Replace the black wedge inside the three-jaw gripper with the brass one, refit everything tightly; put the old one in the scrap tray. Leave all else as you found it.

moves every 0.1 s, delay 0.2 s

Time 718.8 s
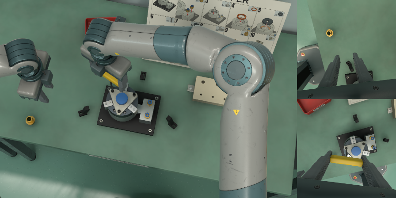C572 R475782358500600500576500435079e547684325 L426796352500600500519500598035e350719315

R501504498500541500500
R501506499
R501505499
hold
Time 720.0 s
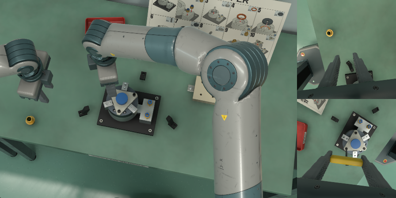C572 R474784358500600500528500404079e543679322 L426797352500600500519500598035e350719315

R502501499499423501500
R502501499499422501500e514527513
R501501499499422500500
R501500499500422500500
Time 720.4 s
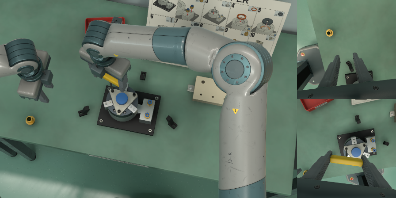C572 R474784358501600500592500460079e549687327 L426796352500600500519500598035e350719315

R501500499500423500500
R502500499500423501500
R502500499499423501500
R501500499500424500500
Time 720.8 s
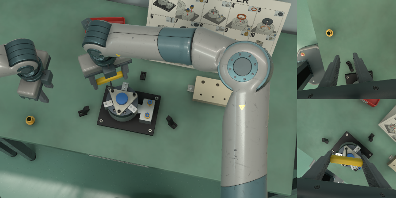C572 R474784358501600500589499546079e552695331 L426796352500600500519500598035e350719315

R501500499500425500500e503520506
R501500499500426500500
R501500499500426500500
R501500499500426500500
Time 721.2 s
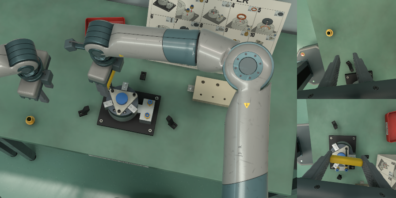C572 R474784358500600500521500598079e555702333 L426796352500600500519500598035e350719315

R501500499500426500500
R501500499500426500500e501516504
R501500499500427500500
R501500499500427500500
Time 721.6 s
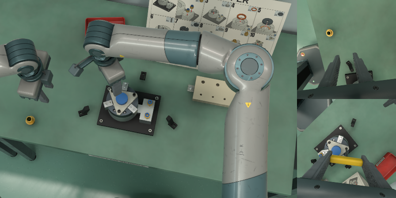C572 R474784358500600500440500580079e556708335 L426796352500600500519500598035e350719315

R501500499500427500500
R501500499500426500500
R501500499500426500500e499513503
R501498499500441500500
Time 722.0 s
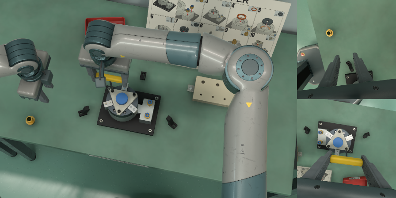C572 R474784358500600500400500508079e556712336 L426796352500600500519500598035e350719315

R501495499500470500500
R501492499501507500500
R501492499501540500500
R501494499501561500500e499486497
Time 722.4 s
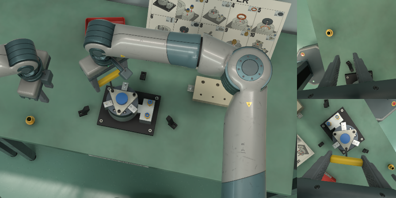C572 R474784358500600500417500444079e557715336 L426796352500600500519500598035e350718315

R501498498500571500500
R501499499500574500500
R501499499500574501500
R501499499500574501500
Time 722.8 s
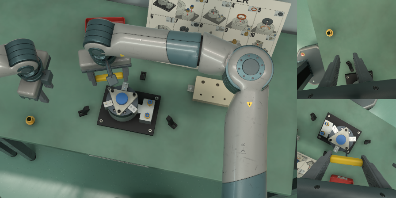C572 R475782358501600500400501495079e556711335 L426796352500600500519500598035e350719315

R501498499500574501500e497487497
R501499498500575500500
R501499499500575500500
R501499499500575500500
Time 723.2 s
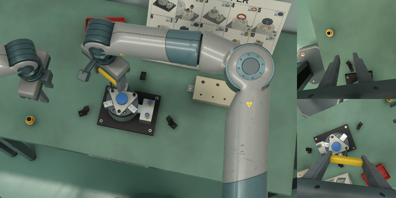C572 R474782358500600500431500573079e556707334 L426796352500600500519500598035e350719315

R501499500500575501500e495483495
R501498499500575500500
R502498499501575500500
R501498498501574500500
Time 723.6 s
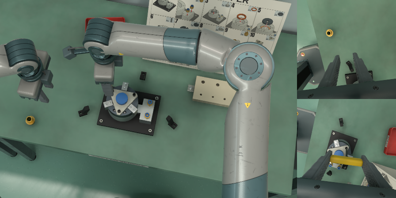C572 R474782358500600500512500599079e555702333 L426796352500600500519500598035e350719315

R502499498500574500500
R501499499500574500500
R501499499500575500500e488479491
R501499499500575500500
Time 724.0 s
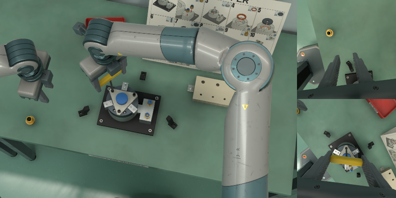C572 R475782358500600500577500564079e553695330 L426796352500600500519500598035e350719315

R501498498500575500500
R501498498500575500500
R501498498500575500500
R501499498500574500500
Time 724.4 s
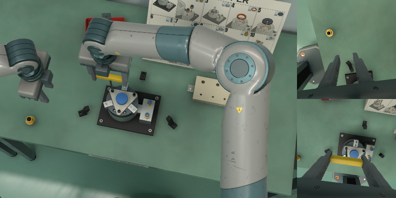C572 R475782358500600500596500471079e549687327 L426797352500600500519500598035e350719315

R501499499500574500500
R501501499500564500500
R501504499500541500500
R501506499500519500500
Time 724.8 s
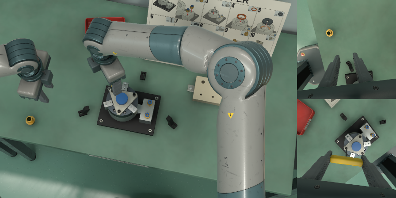C572 R475782358500600500540500408079e544679322 L426796352500600500519500598035e350719315

R501505499
hold
hold
R501501498501475500500
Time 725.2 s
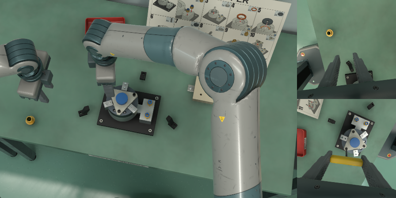C572 R475784358500600500505500400079e541676321 L426796352500600500519500598035e350719315

R501501498501450500500
R501501498500430500500
R501501499499424500500e517528517
R501501499499423500500
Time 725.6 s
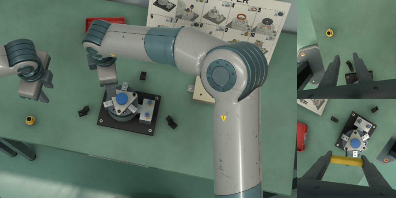C572 R474784358500600500526500403079e542678322 L426796352500600500519500598035e350719315

R502501499500422500500
R501501499500422500500
R502501499500422501500
R502501499499422500500
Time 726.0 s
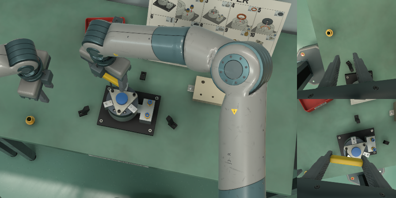C572 R474784358501600500591499458079e548686327 L426796352500600500519500598035e350718315

R502501499499422500500
R501501499499422500500e507525509
R501501499499423500500
R501501499500424500500
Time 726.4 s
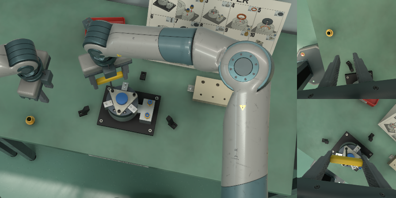C572 R474784358500600500589500545079e552695330 L426796352500600500519500598035e350718315

R501500499500425500500
R501500499500425500500
R501500499499426500500e503520506
R501500499499426500500
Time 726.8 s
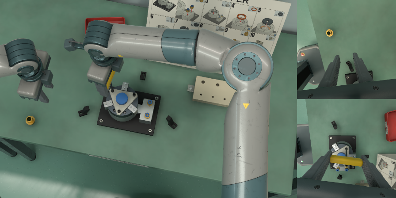C572 R474784358501600500533499595079e554701333 L426796352500600500519500598035e350719315

R501501499500426500500
R501500499500426500500
R501500499500426500500e501517504
R501500499499426500500
